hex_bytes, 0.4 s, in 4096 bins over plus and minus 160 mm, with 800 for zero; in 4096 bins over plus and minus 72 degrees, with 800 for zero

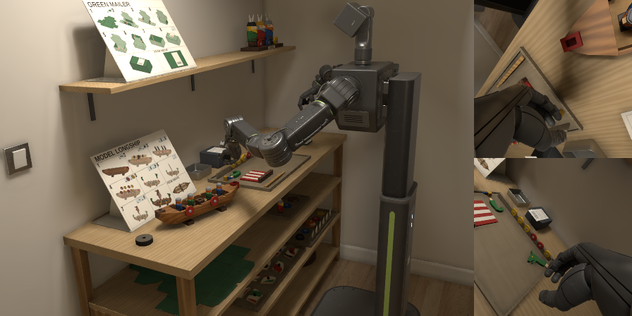R 322 480 2225, 0 100 0, -97 0 25, 18, tips 12 24 105, 20 54 105, 5 55 105, -8 34 55, -18 33 50. L -79 589 1830, -66 52 54, -68 -72 -14, 13, tips 13 -26 105, 20 -52 105, 5 -53 105, -8 -34 56, -18 -33 50. Base. Camera 1574, -1 30 95, 100 4 0

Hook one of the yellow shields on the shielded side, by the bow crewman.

800800800800800800C5C80080080080080080080080080080080080080080080063079D93883C5F6B0DD48800800800800800800800800800800800800800800800800800800
